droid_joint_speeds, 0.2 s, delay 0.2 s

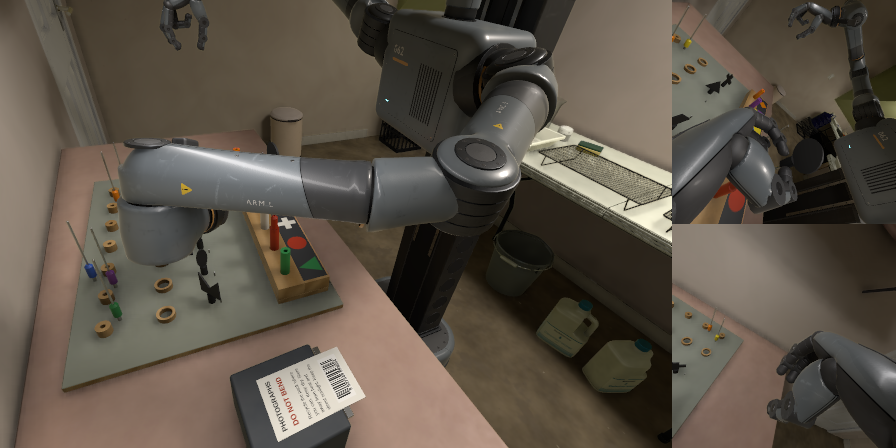R joints 88 110 -76 105 -84 63 -156, 529 -367 1126, 0 0 -100, 99 -11 0, 35, tips 17 21 124, 26 73 125, 6 72 125, -13 40 67. L joints 64 50 -58 68 154 -107 4, 473 125 1028, -99 -14 -9, -16 95 26, 6, tips 17 -29 108, 25 -59 109, 6 -44 66, -13 -42 58. Torso joints 628. Base. Camera 621 606 1315, -40 -69 -60, -90 43 10

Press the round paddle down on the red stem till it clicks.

[0.09, -0.12, 0.14, 0.10, -0.06, 0.20, 0.22, 0.75, 0.000, 0.016, 0.000, 0.001, -0.018, 0.000, 0.000, -0.020, 0.000, 0.000, 0.000, 0.000, 0.19, -0.30, 0.06, -0.64, -0.11, -0.32, -0.03, 0.82, 0.000, 0.035, 0.005, 0.008, -0.038, -0.002, 0.000, 0.002, 0.005, 0.000, -0.002, 0.005, 0.000, 0.000, 0.000, 0.00]
